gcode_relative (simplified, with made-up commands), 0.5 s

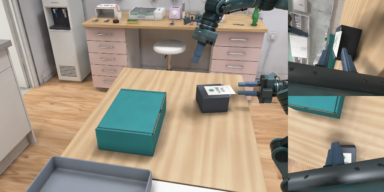R 624 61 1019, 27 27 -93, 44 -89 -13, 0. L 431 19 885, 100 -1 -8, -8 0 -100, 28. Base. Camera 595 1040 1411, 21 -84 -50, -97 -22 -3

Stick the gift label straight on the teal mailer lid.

T2 G91 G1 X13.8 Y-1.0 Z-7.8 A0.0 B0.0 C0.0 S24.0
